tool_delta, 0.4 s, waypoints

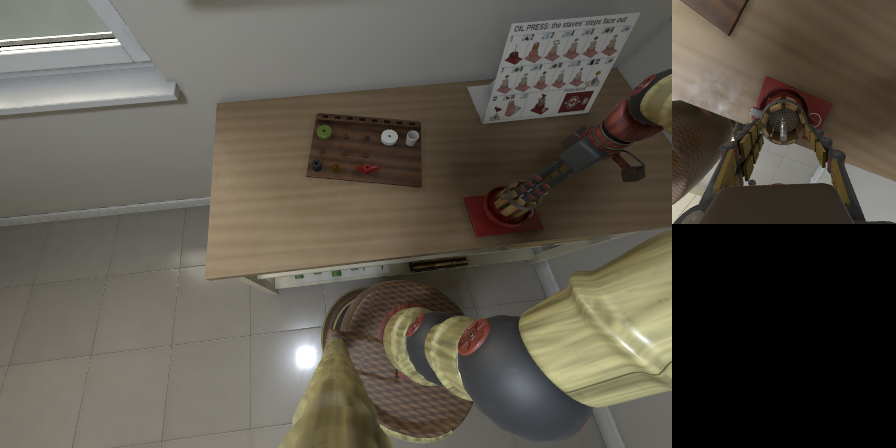R 520 582 330, 0 100 0, 85 0 52, 69. Base. Camera 779, 0 93 36, 100 0 0

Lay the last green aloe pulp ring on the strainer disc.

R548473488500500500500 B500500500
